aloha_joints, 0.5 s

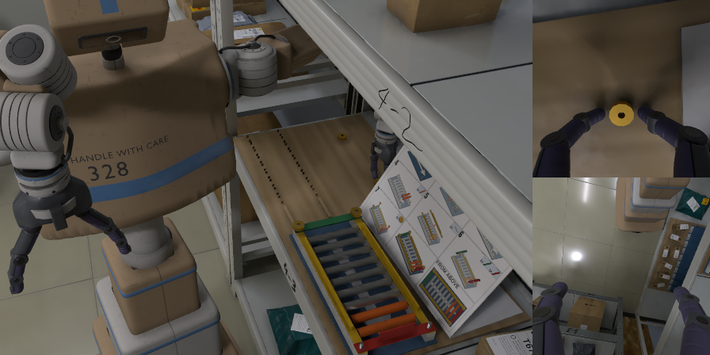R joints 150 9 -122 83 -84 59 59, 367 -179 453, 0 0 -100, 0 100 0, 126, tips 0 -74 146, 0 74 147. L joints 95 117 -128 86 -56 0 -136, 40 663 25, 0 0 -100, 96 -27 0, 39, tips 0 28 146, 0 -27 146. Torso joints 550. Base. Camera 958 -198 1046, -68 37 -64, 48 88 0
[1.656, 2.043, -2.226, 1.492, -0.976, 0.005, -2.378, 0.31, 0.000, 0.028, 0.146, 0.000, -0.027, 0.146, 2.614, 0.160, -2.133, 1.445, -1.474, 1.036, 1.027, 1.00, 0.000, -0.074, 0.146, 0.000, 0.074, 0.147, 0.550, 0.000, 0.000, 0.000]

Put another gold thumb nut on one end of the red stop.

[1.677, 2.047, -2.230, 1.487, -0.991, -0.003, -2.387, 0.25, 0.000, 0.024, 0.146, 0.000, -0.023, 0.146, 2.613, 0.162, -2.131, 1.447, -1.473, 1.034, 1.030, 1.00, 0.000, -0.074, 0.146, 0.000, 0.074, 0.147, 0.550, 0.000, 0.000, 0.000]
